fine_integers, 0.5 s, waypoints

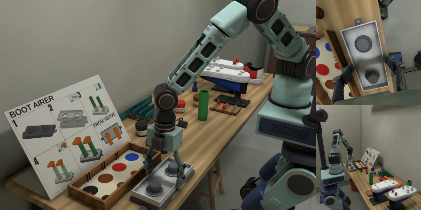R 300 440 37, 0 1 -100, -100 -1 0, 99. Base. Camera -124 1157 663, 48 -78 -41, -85 -53 0
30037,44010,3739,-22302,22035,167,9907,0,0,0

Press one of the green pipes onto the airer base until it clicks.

30033,44016,3810,-22383,21953,171,11825,-4,0,0
